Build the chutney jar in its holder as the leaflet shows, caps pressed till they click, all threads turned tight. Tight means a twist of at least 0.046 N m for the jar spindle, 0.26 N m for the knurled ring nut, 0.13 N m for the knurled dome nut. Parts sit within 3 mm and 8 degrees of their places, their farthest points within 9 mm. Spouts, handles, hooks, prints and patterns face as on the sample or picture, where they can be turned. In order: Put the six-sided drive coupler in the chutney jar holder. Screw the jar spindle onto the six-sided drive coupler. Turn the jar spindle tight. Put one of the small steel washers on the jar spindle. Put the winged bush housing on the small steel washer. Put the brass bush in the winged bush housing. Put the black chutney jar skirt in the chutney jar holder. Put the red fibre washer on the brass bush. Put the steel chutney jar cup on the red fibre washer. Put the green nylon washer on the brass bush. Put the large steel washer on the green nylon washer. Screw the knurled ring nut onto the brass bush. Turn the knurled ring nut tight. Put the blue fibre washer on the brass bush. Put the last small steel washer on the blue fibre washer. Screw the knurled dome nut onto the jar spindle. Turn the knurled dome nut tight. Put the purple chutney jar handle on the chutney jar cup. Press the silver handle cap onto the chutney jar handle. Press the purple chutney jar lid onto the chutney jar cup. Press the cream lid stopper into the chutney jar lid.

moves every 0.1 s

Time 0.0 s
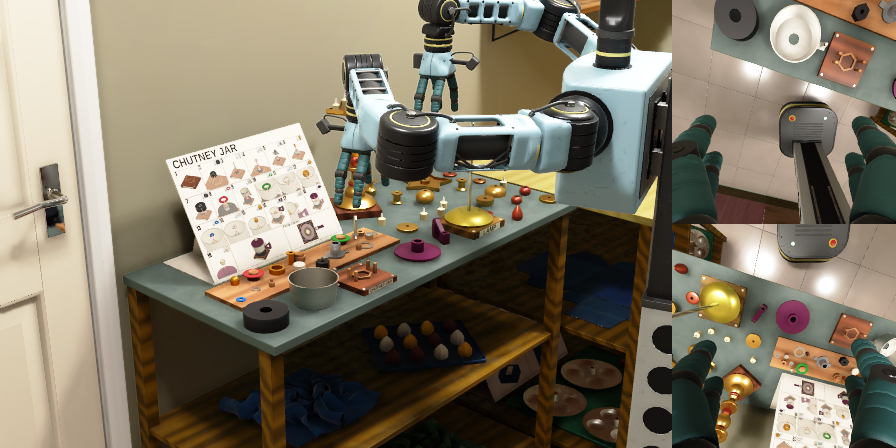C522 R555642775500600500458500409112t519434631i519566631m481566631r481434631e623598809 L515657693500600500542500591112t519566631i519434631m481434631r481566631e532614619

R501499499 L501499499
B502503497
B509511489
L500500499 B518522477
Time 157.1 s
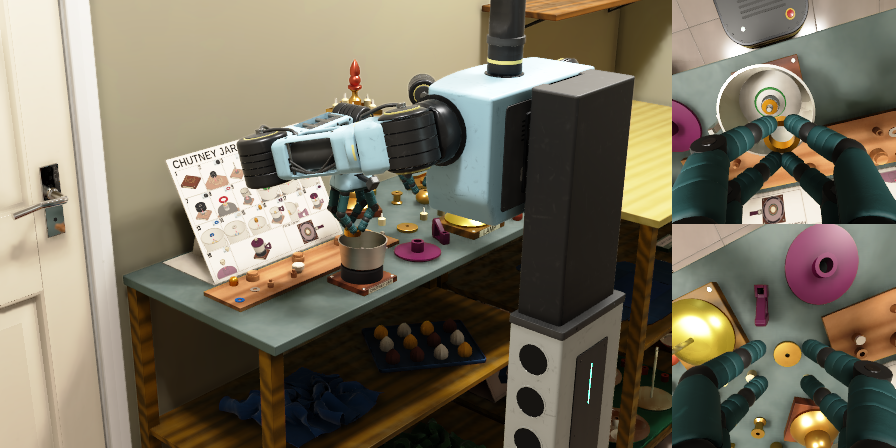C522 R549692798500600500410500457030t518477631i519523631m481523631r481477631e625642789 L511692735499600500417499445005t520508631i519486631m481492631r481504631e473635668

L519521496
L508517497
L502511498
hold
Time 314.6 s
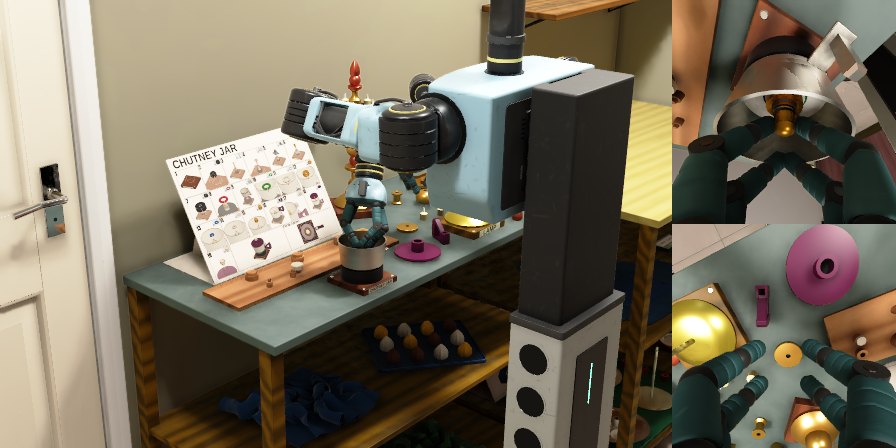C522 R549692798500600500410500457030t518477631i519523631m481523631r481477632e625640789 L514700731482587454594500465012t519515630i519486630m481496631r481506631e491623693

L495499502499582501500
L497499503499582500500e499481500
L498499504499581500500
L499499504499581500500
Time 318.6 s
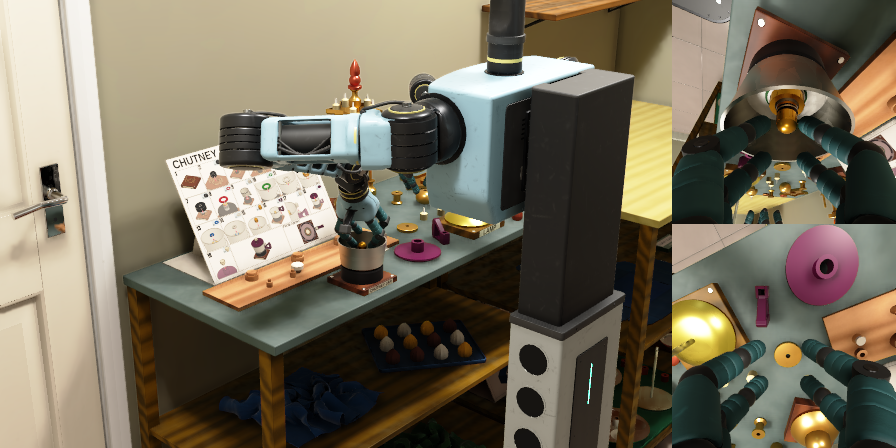C522 R549691798500600500410500457030t518477631i519523631m481523631r481477632e625640789 L516699737511588546403500524023t519520631i519481631m481481631r481520631e466623654

L495497503503444500500
L497497502503462501500
hold
hold
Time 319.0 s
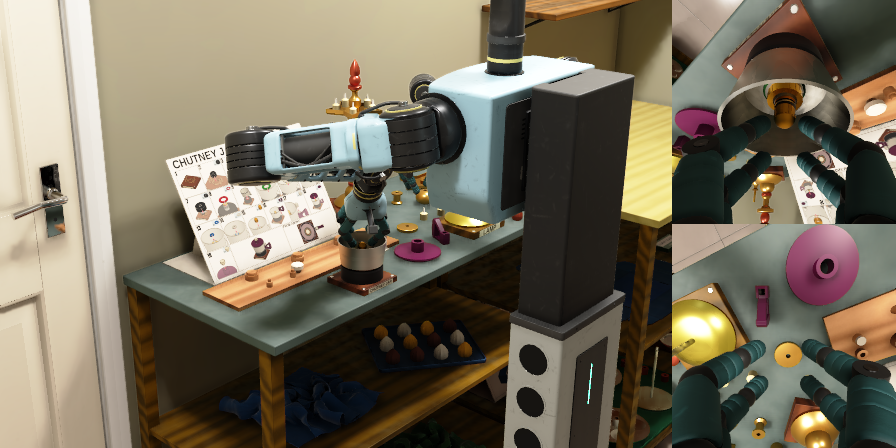C522 R549692798500600500410500457030t518477631i519523631m481523631r481477632e625640789 L514698738491587549402499483023t519520631i519481631m481481631r481520631e468631657

hold
L499500498
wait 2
L500502499
L500504499
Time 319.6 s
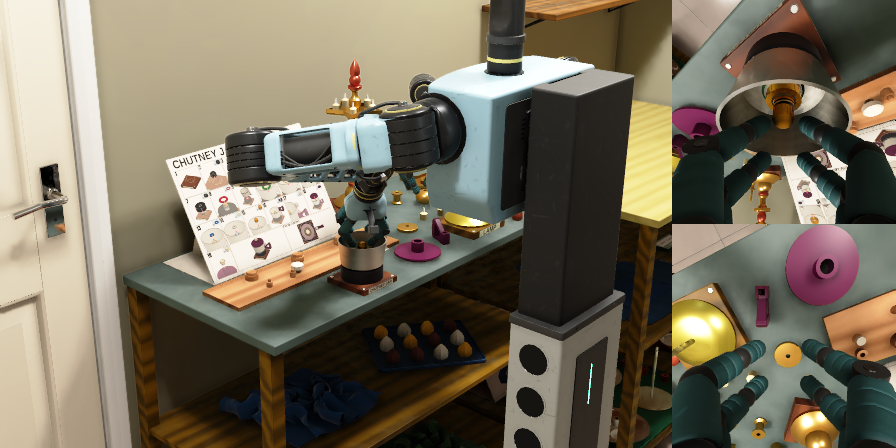C522 R549691798500600500410500457030t518477631i519523631m481523631r481477632e625640789 L514698738490587549402499482023t519520631i519481631m481481631r481520631e468631657

L500506499
L500505498t500496500i500505500m500505500r500496500
hold
Lt500496500i500505500m500505500r500496500
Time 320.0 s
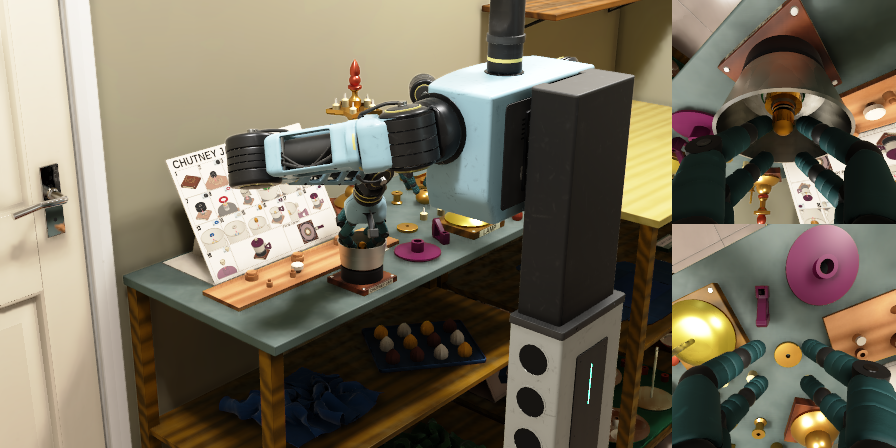C522 R549691798500600500410500457030t518477631i519523631m481523631r481477632e625640789 L514700737490587549402499482018t519517631i519483631m481484631r481517631e468632657

Lt500496500i500500499m500505500r500496500
Lt500496500i500499499m500505500r500496500
Lt500501500m500505500r500496500
Lm500505500r500496500
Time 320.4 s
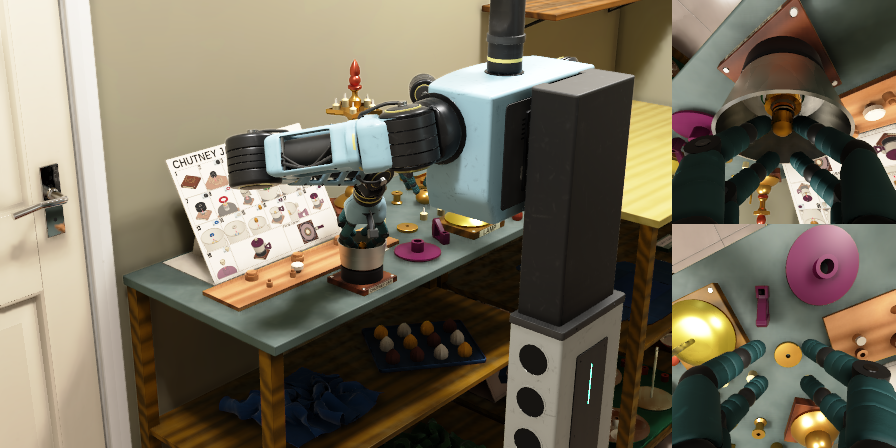C522 R549692798500600500410500457030t518477631i519523631m481523631r481477632e625640789 L514700737490587549402499482017t519515631i519482631m481489631r481513631e468632657

Lm500505500r500496500
Li500499500m500505500r500496500
Lm500504500r500496500
Lr500496500
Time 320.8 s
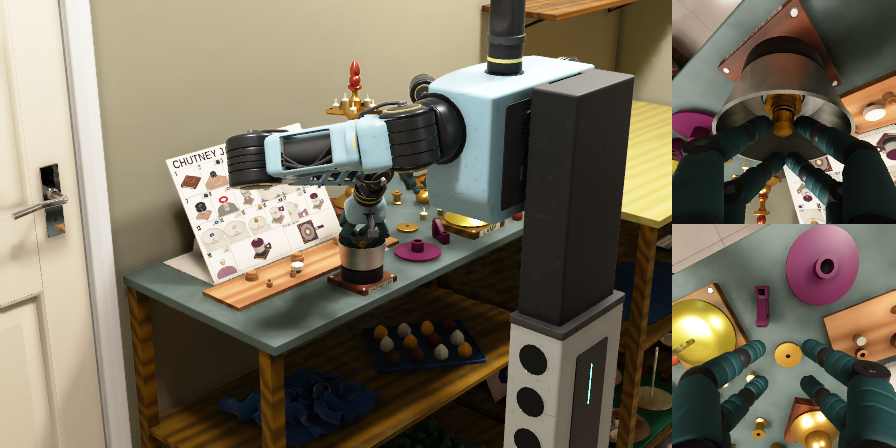C522 R549691798500600500410500457030t518477631i519523631m481523631r481477632e625640789 L514700737490587549402499482019t519517631i519481631m481494632r481508631e468633657

Lr500495500
Lt500496499i500506499m500506497r500494498
Lt500497500i500503500m500502499r500496499
Lt500496500i500504500
Lt500498499i500504498m500506497r500494497
Lt500493497i500512496m500514494r500487494
Lt500489495i500519492m500520489r500480489
L501500499500505500500t500489495m500520489e498494499
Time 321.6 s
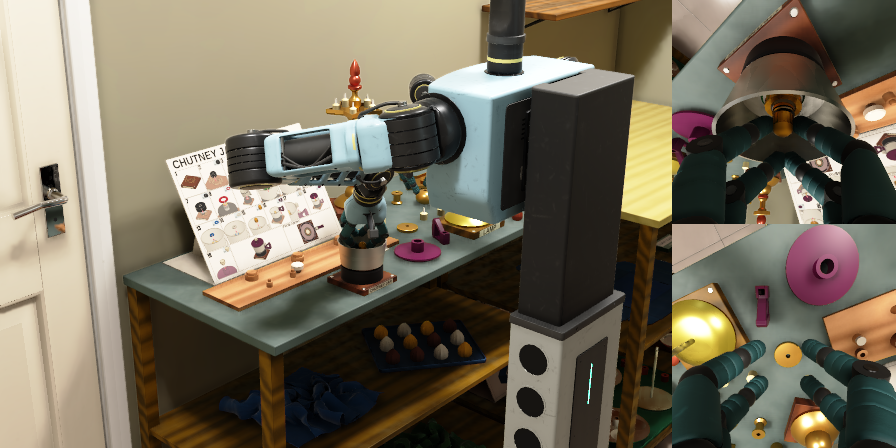C522 R549692798500600500410500457030t518477631i519523631m481523631r481477632e625640789 L514700737490587549402499482013t519513630i519485630m481495631r481506631e468633657

L502499499500517500500t500489495m500520489r500480489e496489494
L503500499500534499500
L504500498499552499500e492470488
L505500497499564499500e494458497
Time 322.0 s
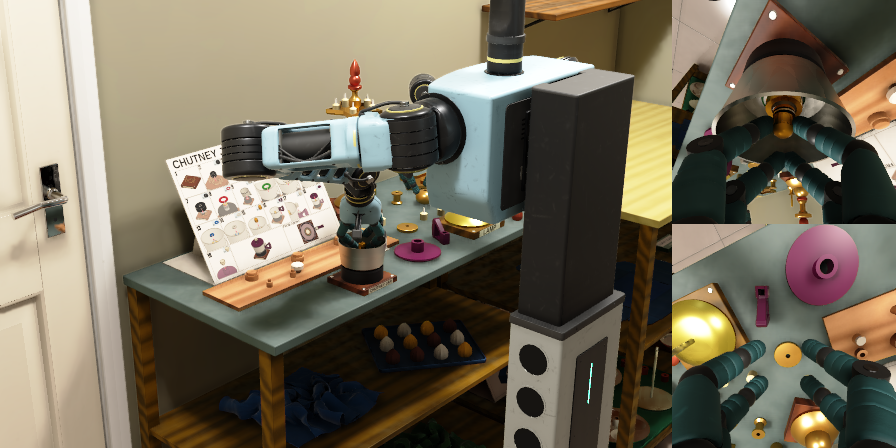C522 R549691798500600500410500457030t518477631i519523631m481523631r481477632e625640789 L516701737509588547402500520012t519513630i519485630m481496631r481506631e467628654

L504499496501567499500e498461506
L503498498502566499500e501481509
L502498498502568499500
L503498497502573499500
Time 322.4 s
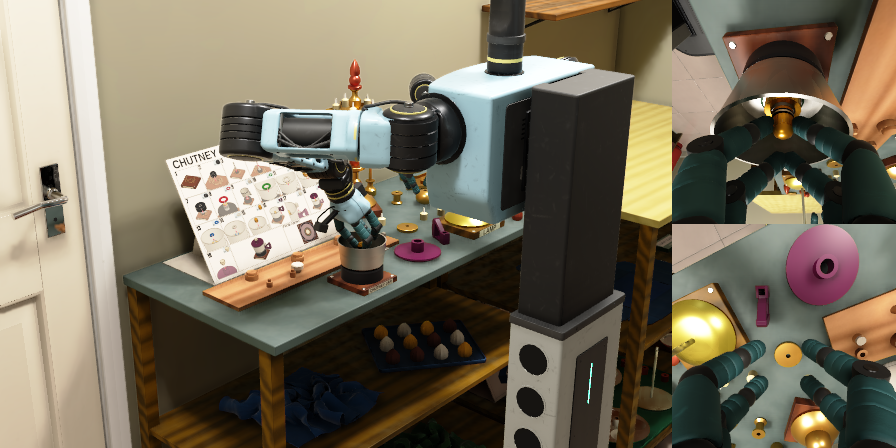C522 R549691798500600500410500457030t518477631i519523631m481523631r481477632e626640789 L517701736539588529440500580012t519513630i519485630m481496631r481506631e466619656

L503498494501579498500
L503498493501581497500
L502498493500582497500
L501498493501581498500
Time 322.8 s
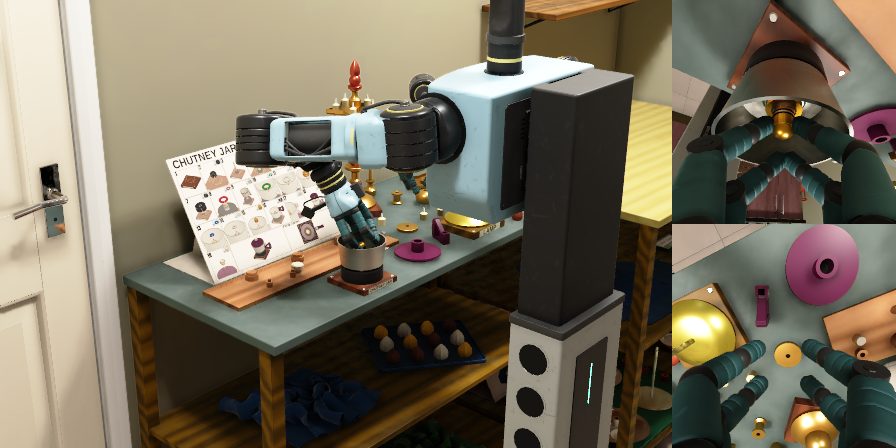C522 R549692798500600500410500457030t518477631i519523631m481523631r481477632e625640789 L517701734548587488524500597012t519513630i519485630m481496631r481506631e471627668

L500498493501581499500
L498499494501581499500e540495553
L496499495500581500500e542491550
L494499496500581500500e540488543
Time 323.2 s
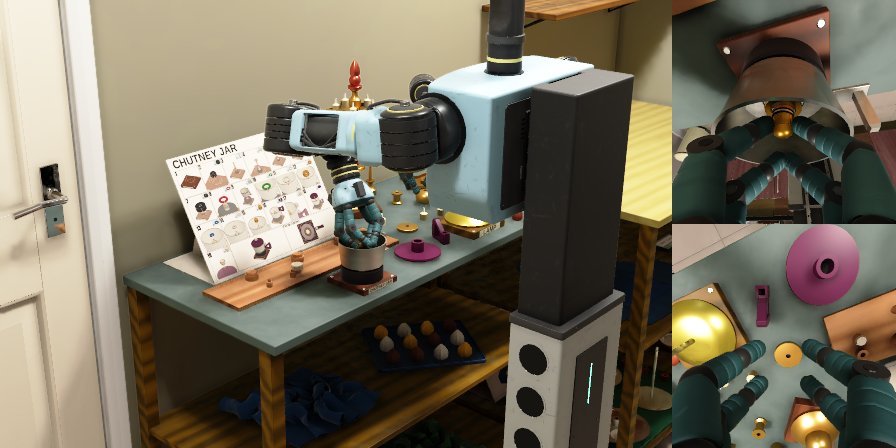C522 R549692798500600500410500457030t518477631i519523631m481523631r481477632e626640789 L516701731523586455590498544012t519513630i519485630m481496631r481506631e483627685

L494499497500581501500
L494499498500581501500
L494499500501581501500
L494499501500581500500
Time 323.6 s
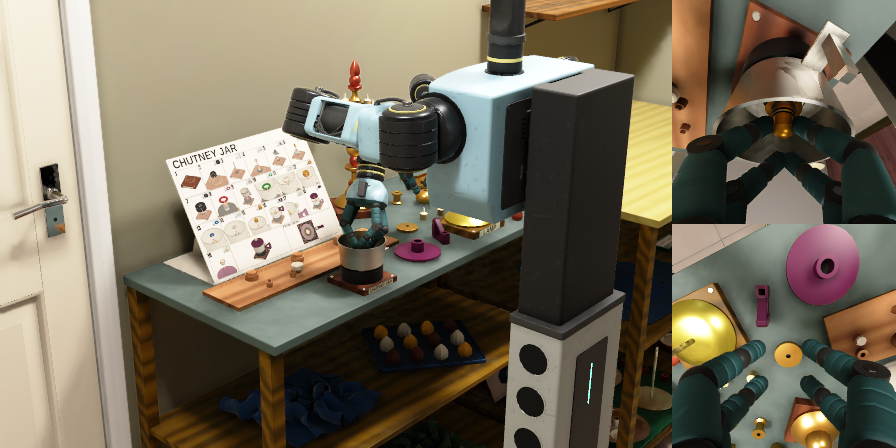C522 R549692798500600500410500457030t518477631i519523631m481523631r481477632e625640789 L513701731480587454591499458012t519513630i519485630m481496631r481506631e492622693

L495498503500581500500e502482502
L496499503500581500500e495481497
L498499504500580500500
L499499504500580500500
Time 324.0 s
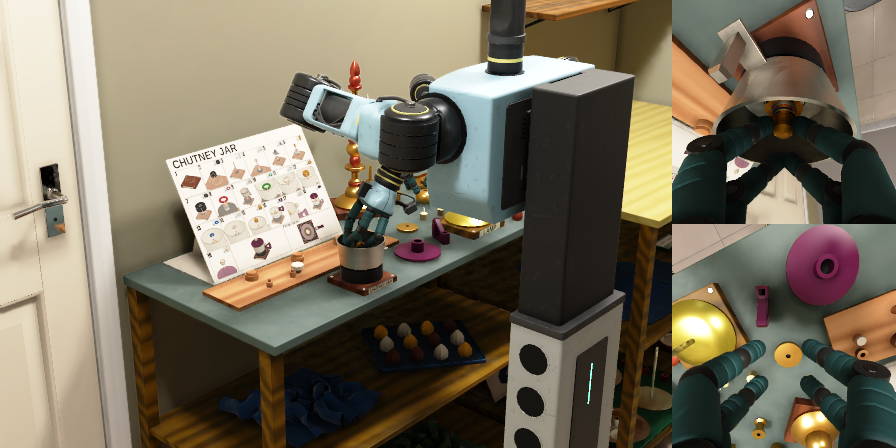C522 R549692798500600500410500457030t518477631i519523631m481523631r481477632e625640789 L511701734452587487524499403012t519513630i519485630m481496631r481506631e491616693

L501499505500580500500
L502499504500579500500
L503499503500570500500
L503499501500557500500t500491497i500515493m500517491r500483491
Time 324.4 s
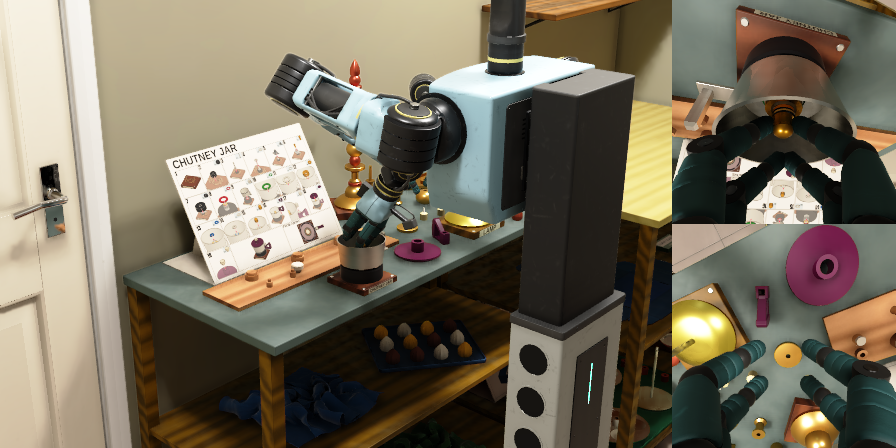C522 R549691798500600500410500457030t518477631i519523631m481523631r481477632e625640789 L512701736458587527444499417012t519513630i519485630m481496631r481506631e486607688

L503498500499538500500t500496499i500507498m500507497r500493497
Lt500501500i500499500m500499500r500501500
L501496499t500503500i500497500m500497500r500503500
L500493499t500505500i500496500m500496500r500504500
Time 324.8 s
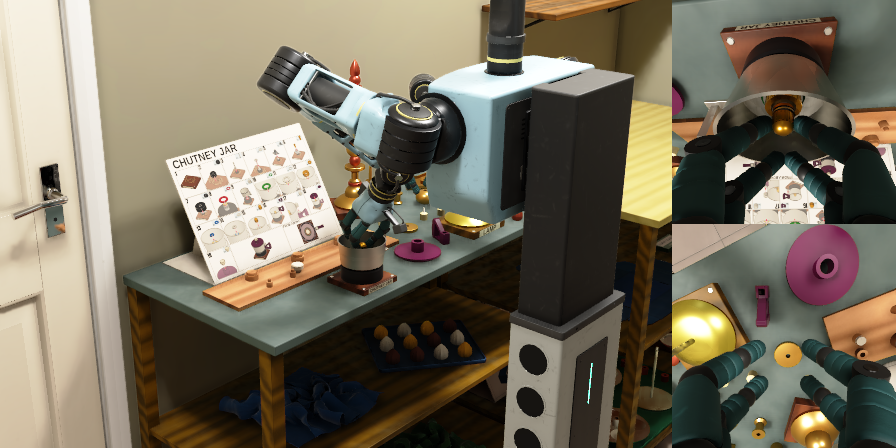C522 R549692798500600500410500457030t518477631i519523631m481523631r481477632e625640789 L513700737466587536426499433018t519516630i519482631m481493631r481509631e483603684

L499493499500490499500t500507500i500494500m500487500r500511500
L498495498500477500500t500505501i500496500
L498497497500457500500t500500501i500500501r500508500
L498499495500440500500i500502500
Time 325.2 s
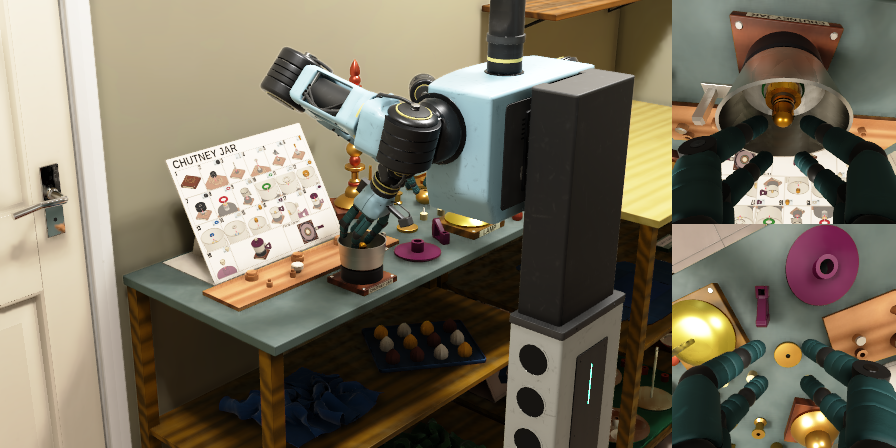C522 R549691798500600500410500457030t518477631i519523631m481523631r481477632e625640789 L512698736458587525447499415025t519520631i519479631m481482632r481518631e484604686

L499499494500428500500
L500500492500423501500
L502500492500421501500
L503500492500420501500
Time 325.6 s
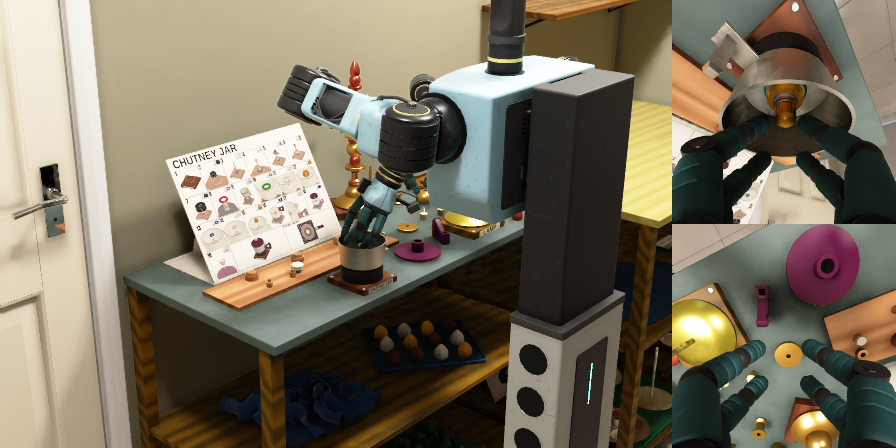C522 R549692798500600500410500457030t518477631i519523631m481523631r481477632e625640789 L511699734453587485528499404023t519519631i519480631m481481632r481519631e490613692

L504499493500420501500
L504499493500420500500
L505500494500420500500
L505500495500420501500
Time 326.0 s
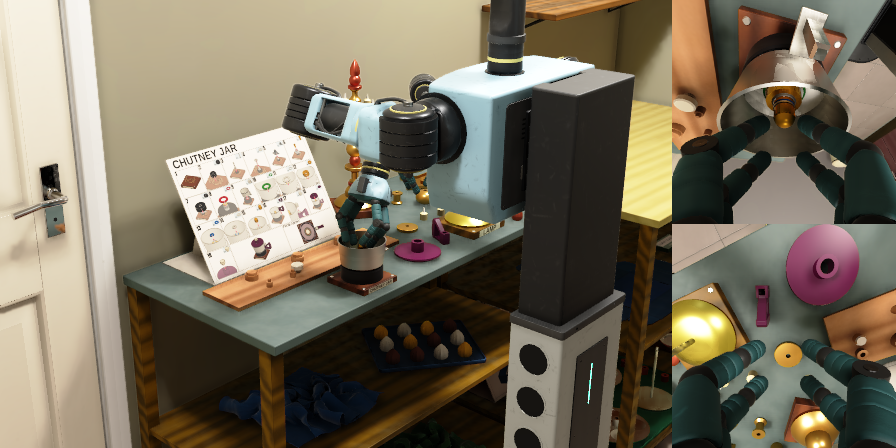C522 R549692798500600500410500457030t518477631i519523631m481523631r481477632e625640789 L514698731482587454592499461023t519519631i519480631m481481632r481519631e492621693

L505500497500420501500
L505500499499420501500
L505500500500420500500
L504500501500420500500
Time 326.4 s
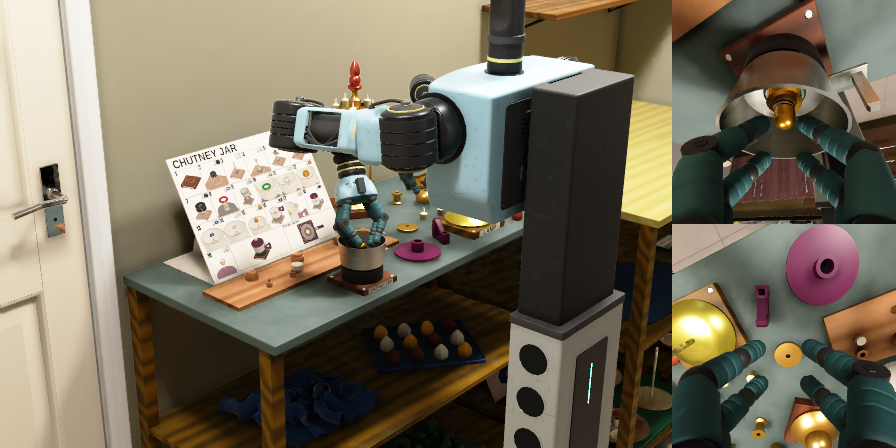C522 R549692798500600500410500457030t518477631i519523631m481523631r481477632e625640789 L516699731523587456589499546023t519519631i519480631m481481632r481519631e485626687

L504499502500420500500
L503499503499420500500e464498451
L502499504499420500500
L502499504500420500500
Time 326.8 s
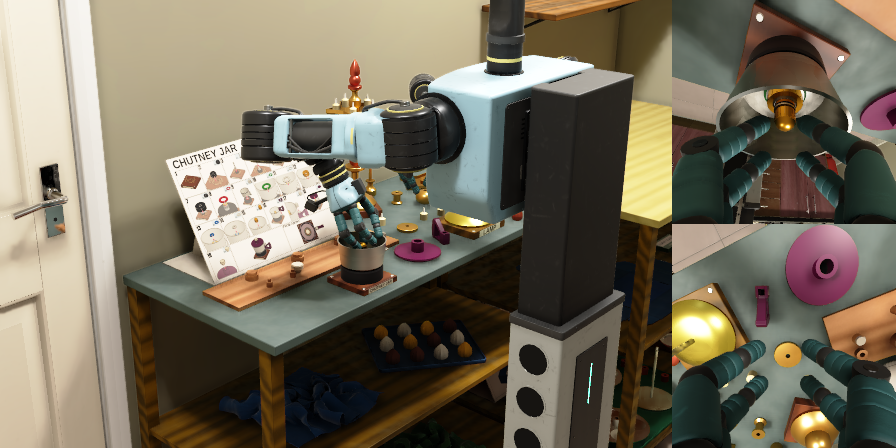C522 R549691798500600500410500457030t518477631i519523631m481523631r481477632e626640789 L518699734548587489522501598023t519519631i519480631m481481632r481519631e473626672

L500499504500419500500
L500498504501420500500
L499498503501424499500
Re498502500 L500498502501429498500e493483480
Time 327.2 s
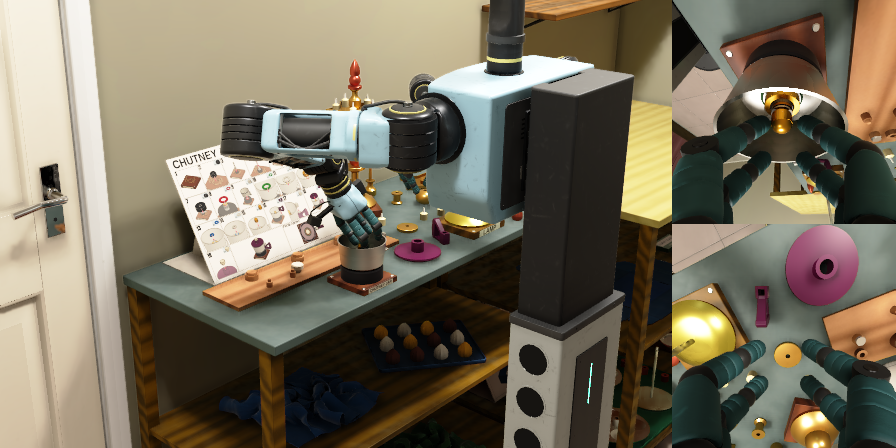C522 R549691798500600500410500457030t518477631i519523631m481523631r481477632e626640789 L516699736538588529440500580023t519519631i519480631m481481632r481519631e467620658

Re499502500 L500498501501432498500e496506483
L499498501501430498500
L497498502501430499500
L495497503502436500500
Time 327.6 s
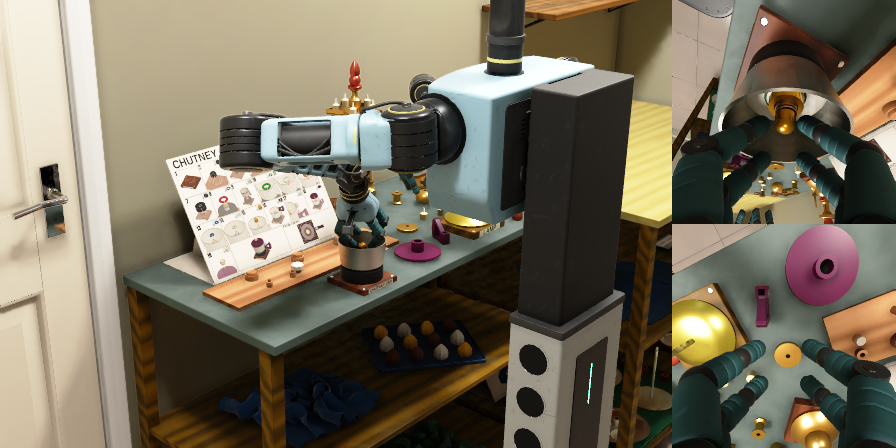C522 R549691798500600500410500457030t518477631i519523631m481523631r481477632e625640789 L516699737510588546402501518023t519519631i519480631m481481632r481519631e466624654

L496497502503449500500e507525513
L497497501502468501500
hold
hold
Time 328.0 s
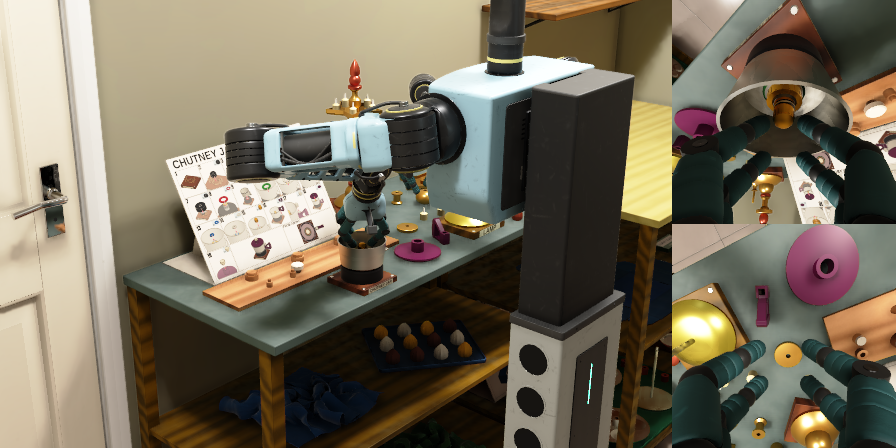C522 R549692798500600500410500457030t518477631i519523631m481523631r481477632e625640789 L514698737492587548402500483023t519519631i519480631m481480632r481519631e468630657

L500500499500498500500
L500500499
hold
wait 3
L499500498
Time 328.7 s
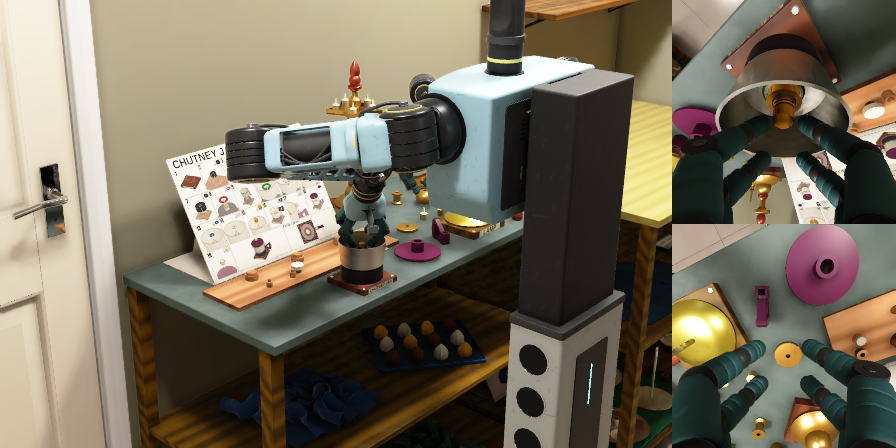C522 R549691798500600500410500457030t518477631i519523631m481523631r481477632e625640789 L514699738491587548402500482023t519519631i519480631m481480632r481519631e468630658

hold
hold
hold
L501502499
L501503499
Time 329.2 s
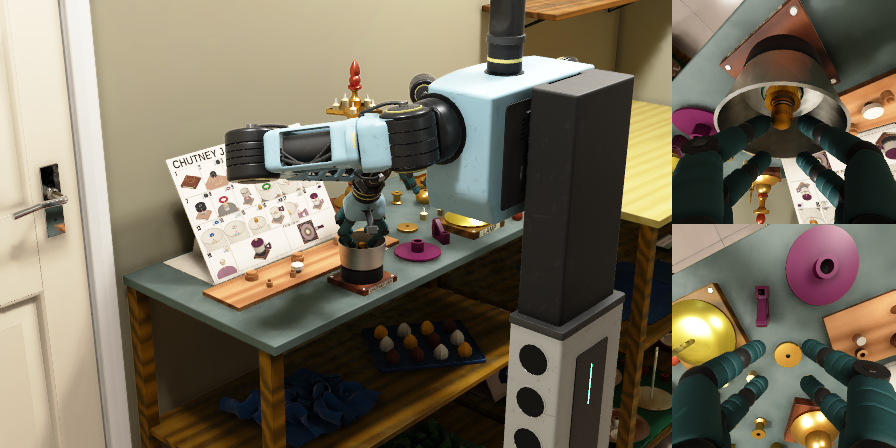C522 R549691798500600500410500457030t518477631i519523631m481523631r481477632e625640789 L514699737491587548402500482023t519519631i519480631m481480632r481519631e468630657

L502504499
L502504499t499495500i500505500m500506500r500494500
L501503499
Lt500495500m500506500r500494500
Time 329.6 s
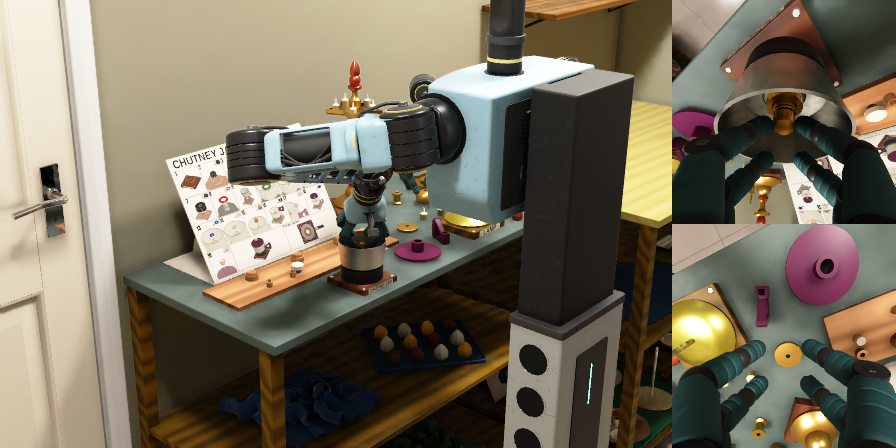C522 R549691798500600500410500457030t518477631i519523631m481523631r481477632e625640789 L514700737491587548402500482016t518516631i519483631m481484632r481516631e468631658

Lt500499500m500506500r500494500
Li500499500m500506500r500494500
Lm500506500r500494500
Lm500506500r500494500
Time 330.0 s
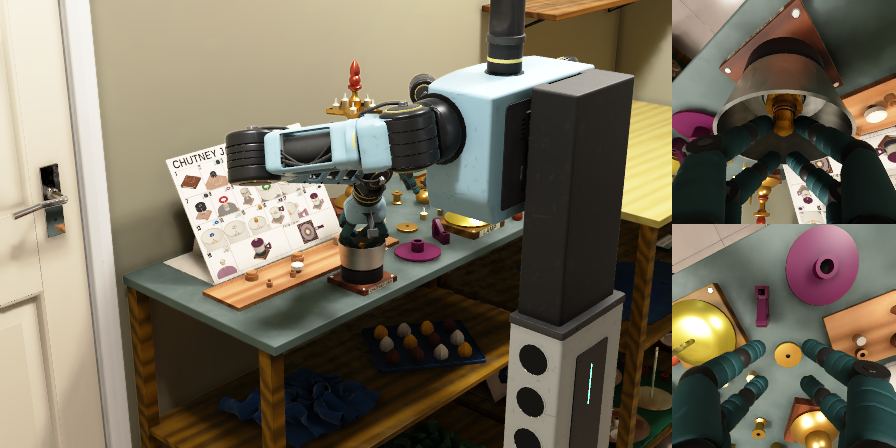C522 R549691798500600500410500457030t518477631i519523631m481523631r481477632e625640789 L514700737491587548402500482017t518515632i519483631m481491632r481509631e468631658

Lt500497499i500504499m500504499r500497499
Lt500492497i500512496m500509495r500491495
L501500499t500487495i500518493m500516491r500485491
L501500499500502500500t500486494i500520491m500517490r500483490
L502500499500512500500r500483491
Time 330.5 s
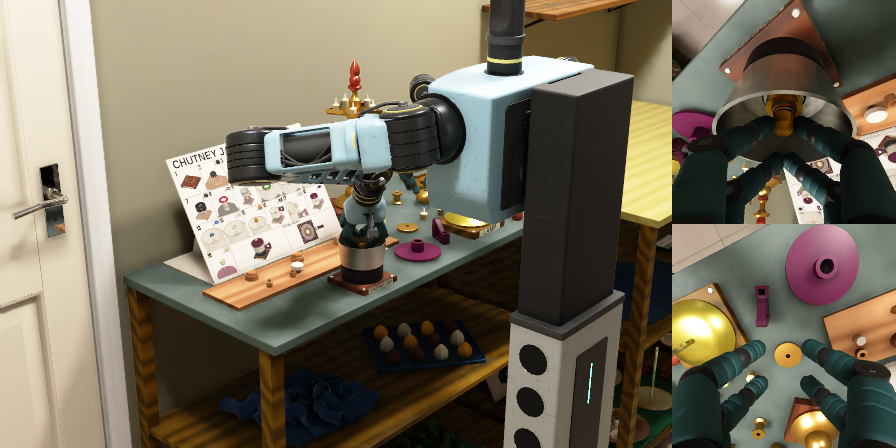C522 R549691798500600500410500457030t518477631i519523631m481523631r481477632e625640789 L514701737491587548402500482013t518513631i519485631m481495630r481506630e468631658

L503500499500526500500
L504500498500546500500e493476488
L505500497500561500500e494464494
L505500496500567500500e497458504
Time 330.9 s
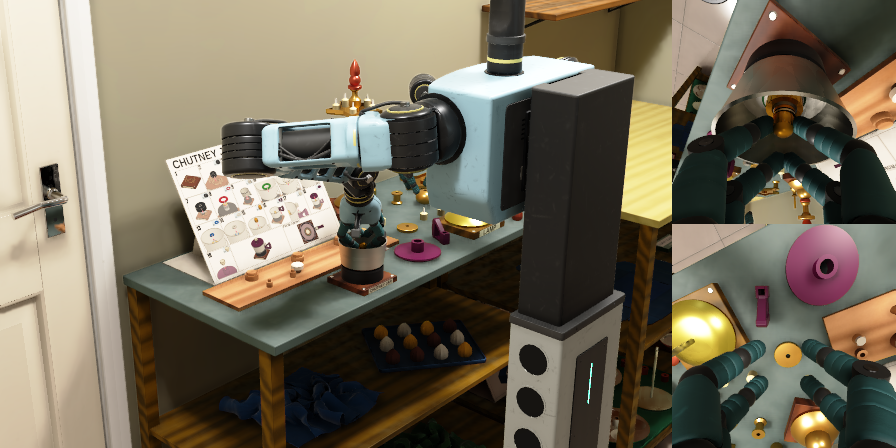C522 R549691798500600500410500457030t518477631i519523631m481523631r481477632e625640789 L516701737511588547402500522012t518513631i519485631m481495630r481505630e466625655

L503499497501567499500
L503499498501567499500
L503499497501571499500
L504499495501577498500
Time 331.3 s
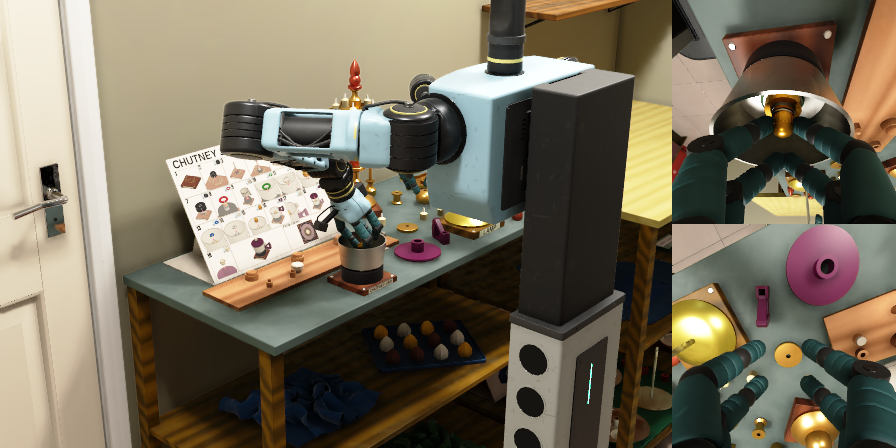C522 R549692798500600500410500457030t518477631i519523631m481523631r481477632e625640789 L517701736539588527443500582012t518513630i519485631m481495630r481505630e467620658

L503499493500580498500
L502499493500582498500
L501499493499582498500
L500499493499582499500
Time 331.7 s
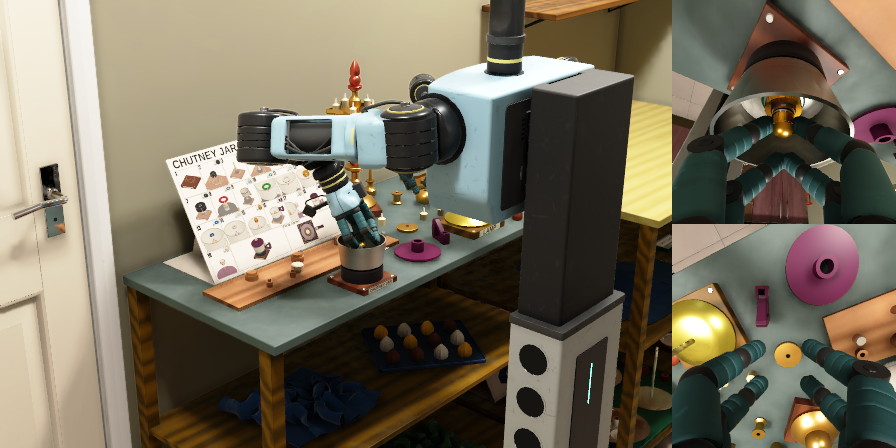C522 R549691798500600500410500457030t518477631i519523631m481523631r481477632e625640789 L518701734546588487527500596012t518513630i519485631m481495630r481505630e473626671

L498499493499582499500
L497499494499582500500e541493549
L495499495499581500500e539489542
L494499497500581501500e535485535
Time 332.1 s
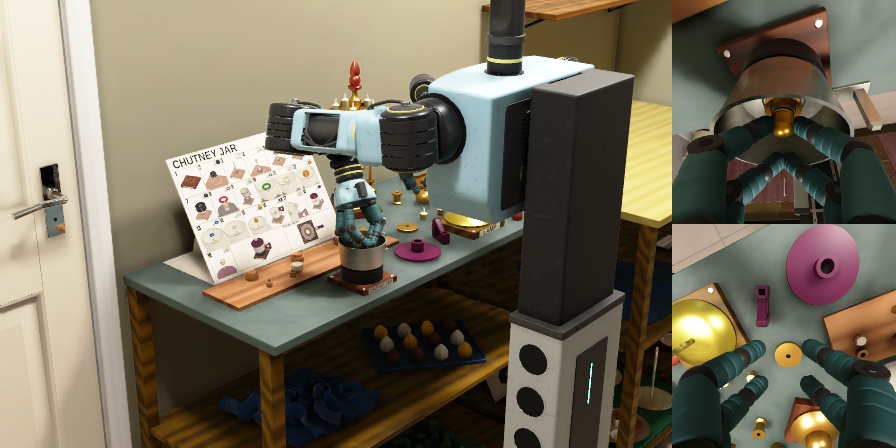C522 R549692798500600500410500457030t518477631i519523631m481523631r481477632e625640789 L516701731519587455592500539012t518513630i519485631m481495630r481505630e485626687

L494499498500581501500
L494499499500581501500
L495499501499581501500
L495499502499575501500e505485504
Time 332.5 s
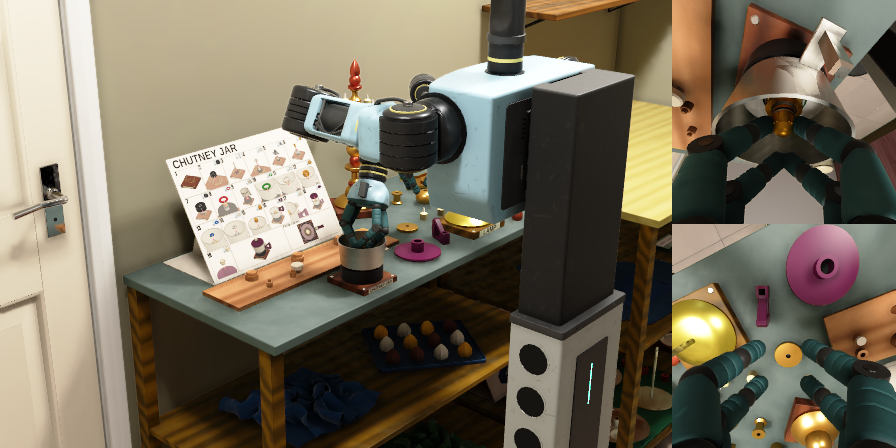C522 R549691798500600500410500457030t518477631i519523631m481523631r481477632e625640789 L513701731477587457589501454012t518513630i519485631m481495630r481505630e492621694

L497499502499564500500e500487501
L498498501499547500500t500493498i500511496m500509496r500491496
L499498500500527500500t500499500i500501500m500501500r500499500
L499497500t500502500i500498500m500498500r500502500
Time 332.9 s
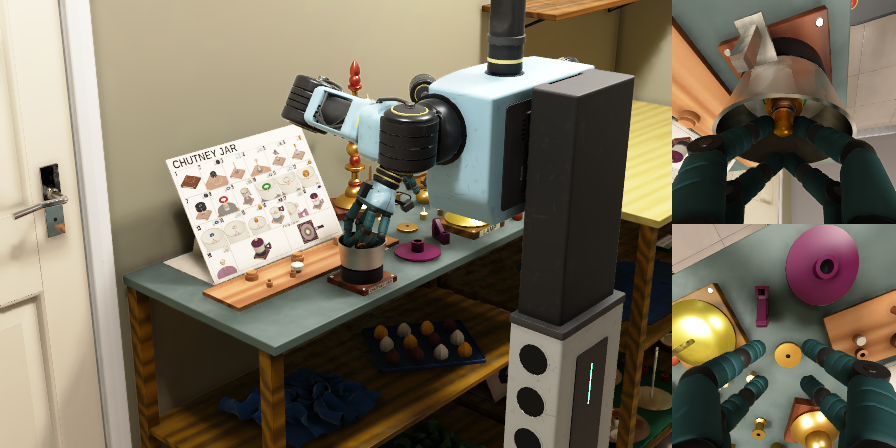C522 R549692798500600500410500457030t518477631i519523631m481523631r481477632e625641789 L512701733456587477547500412014t519514631i519484631m481494631r481506630e492617694

L500495499500504500500t500504500i500496500m500496500r500504500
L500493499500495500500t500506500i500494500m500489500r500511500
L501494497500482500500t500506500i500496500m500489500
L502496497500465500500t500502500i500499500m500491500r500509500
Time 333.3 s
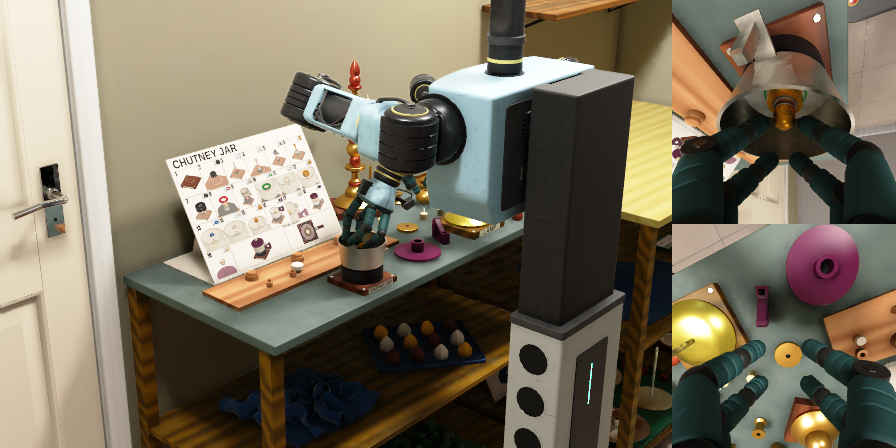C522 R549691798500600500410500457030t518477631i519523631m481523631r481477632e625641789 L512699733457587477549501413025t519520631i519479631m481485631r481515631e491616694

L503498496500446500500i500501500r500505500
L504499496500432500500
L505500495500423500500t500499500i500501500
L505500496500420499500
